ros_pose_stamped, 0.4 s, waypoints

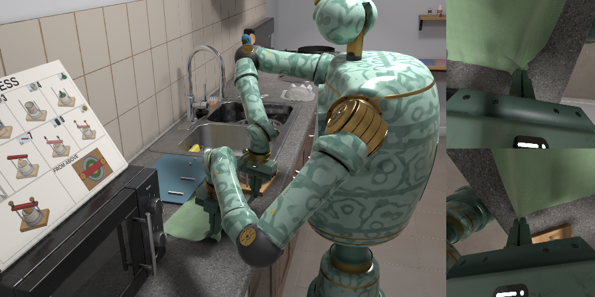R 301 -69 57, 10 -3 -99, 94 -31 11, 2. L 385 136 49, 11 -3 -99, -95 30 -11, 2. Base. Camera 128 1126 726, 20 -90 -39, -98 -21 -4
right_pose: {position: {x: 0.3013, y: -0.0692, z: 0.0568}, orientation: {x: 0.810, y: 0.584, z: 0.032, w: 0.043}}
right_gripper: {position: 0.0018}
left_pose: {position: {x: 0.3848, y: 0.1363, z: 0.0491}, orientation: {x: -0.589, y: 0.806, z: -0.044, w: 0.036}}
left_gripper: {position: 0.0018}
base: {forward: 0.0000, left: 0.0000, turn_left: 0.000}

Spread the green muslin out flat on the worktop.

right_pose: {position: {x: 0.2933, y: -0.0651, z: 0.0414}, orientation: {x: 0.811, y: 0.583, z: 0.026, w: 0.038}}
right_gripper: {position: 0.0000}
left_pose: {position: {x: 0.3748, y: 0.1424, z: 0.0349}, orientation: {x: -0.586, y: 0.809, z: -0.035, w: 0.029}}
left_gripper: {position: 0.0000}
base: {forward: 0.0000, left: -0.0001, turn_left: 0.000}
